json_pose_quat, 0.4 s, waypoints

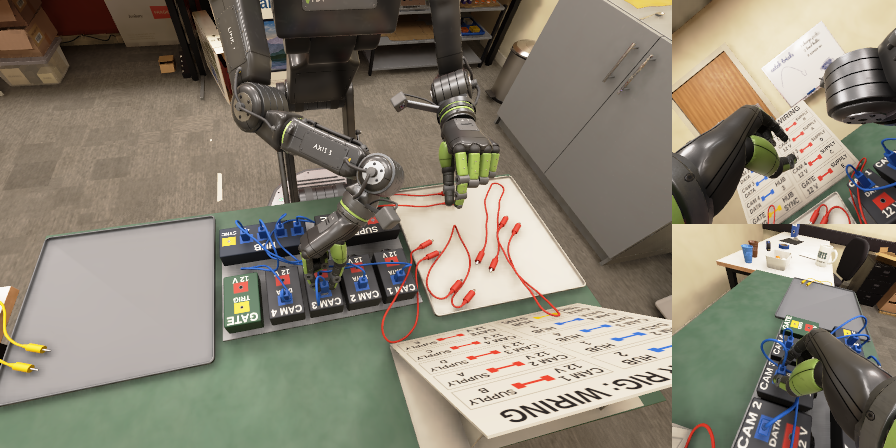R 617 -124 83, 47 -2 -88, -4 -100 0, 3, tips 15 34 125, 16 60 126, 7 45 62, -10 43 56, -22 42 51. L 569 100 229, 71 -15 -68, -66 17 -73, 12, tips 15 -27 124, 15 -66 125, 6 -43 74, -10 -41 66, -21 -39 59. Base. Camera 847 -177 625, -54 15 -82, 20 98 5
{"right": {"position": [0.617, -0.124, 0.083], "rotation": [0.007, 0.969, -0.020, 0.245], "gripper": 0.003, "thumb": [0.015, 0.034, 0.125], "index": [0.016, 0.060, 0.126], "middle": [0.007, 0.045, 0.062], "ring": [-0.010, 0.043, 0.056], "little": [-0.022, 0.042, 0.051]}, "left": {"position": [0.569, 0.100, 0.229], "rotation": [0.253, -0.568, 0.720, -0.307], "gripper": 0.012, "thumb": [0.015, -0.027, 0.124], "index": [0.015, -0.066, 0.125], "middle": [0.006, -0.043, 0.074], "ring": [-0.010, -0.041, 0.066], "little": [-0.021, -0.039, 0.059]}, "base": [0.000, 0.000, 0.000]}

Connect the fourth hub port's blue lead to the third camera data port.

{"right": {"position": [0.618, -0.124, 0.080], "rotation": [0.007, 0.970, -0.020, 0.244], "gripper": 0.000, "thumb": [0.021, 0.077, 0.102], "index": [0.024, 0.019, 0.101], "middle": [0.006, 0.045, 0.063], "ring": [-0.010, 0.043, 0.057], "little": [-0.021, 0.041, 0.052]}, "left": {"gripper": 0.013, "middle": [0.006, -0.043, 0.075], "ring": [-0.010, -0.041, 0.065], "little": [-0.021, -0.039, 0.058]}}
